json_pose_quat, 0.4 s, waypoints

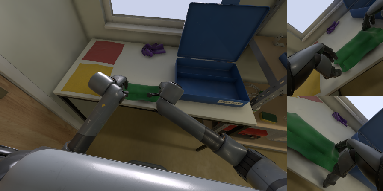R 521 -26 815, 3 1 -100, 100 5 3, 96, tips 17 -21 119, 29 109 122, 6 102 124, -17 99 121. L 486 190 860, 5 0 -100, -100 6 -5, 37, tips 17 -20 124, 26 -73 125, 6 -74 125, -15 -73 121. Base. Head 10 56. Camera 120 12 1396, 55 10 -83, 17 -99 0
{"right": {"position": [0.521, -0.026, 0.815], "rotation": [0.007, 0.688, 0.726, 0.012], "gripper": 0.096, "thumb": [0.017, -0.021, 0.119], "index": [0.029, 0.109, 0.122], "middle": [0.006, 0.102, 0.124], "ring": [-0.017, 0.099, 0.121]}, "left": {"position": [0.486, 0.190, 0.860], "rotation": [0.018, -0.686, 0.727, -0.018], "gripper": 0.037, "thumb": [0.017, -0.020, 0.124], "index": [0.026, -0.073, 0.125], "middle": [0.006, -0.074, 0.125], "ring": [-0.015, -0.073, 0.121]}, "base": [0.000, 0.000, 0.000], "head": [0.173, 0.978]}

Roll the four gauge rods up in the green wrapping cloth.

{"right": {"position": [0.515, -0.025, 0.811], "rotation": [0.011, 0.687, 0.726, 0.010], "thumb": [0.017, -0.008, 0.123], "index": [0.029, 0.101, 0.125], "middle": [0.006, 0.107, 0.124], "ring": [-0.017, 0.100, 0.121]}, "left": {"rotation": [0.022, -0.685, 0.728, -0.018], "index": [0.026, -0.074, 0.125]}, "base": [0.000, 0.000, -0.001], "head": [0.165, 0.982]}
